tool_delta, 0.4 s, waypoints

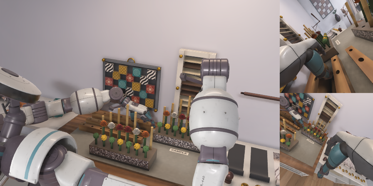R 274 490 995, 0 100 0, 36 0 93, 119, tips 21 -14 152, 30 130 154, 6 130 155. L 74 798 1456, 40 91 -7, -85 40 33, 51, tips 22 -9 153, 21 -107 155, 9 -54 93. Base. Camera 860, 2 38 93, 100 -5 0

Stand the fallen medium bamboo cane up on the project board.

R500500500 L501506507500500500500t501500500i500500500m500500501 B500500500
